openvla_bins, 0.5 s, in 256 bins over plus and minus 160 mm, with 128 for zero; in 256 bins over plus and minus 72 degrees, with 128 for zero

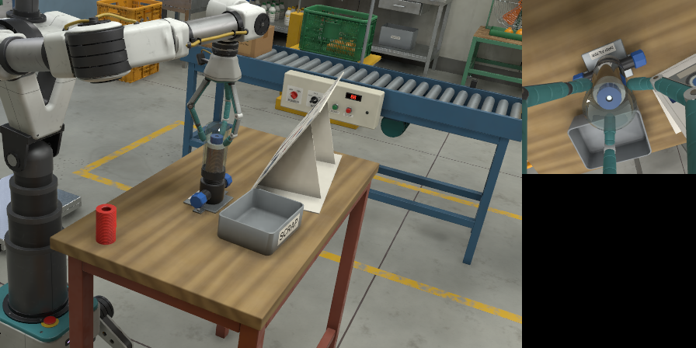R -106 -88 1437, -12 90 42, 96 0 27, 50, tips 0 -31 199, 28 17 199, -26 17 199. Camera 704, 12 -90 -41

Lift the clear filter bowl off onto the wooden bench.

135 77 105 122 171 148 52 128 121 131 137 133 133 118 133 133
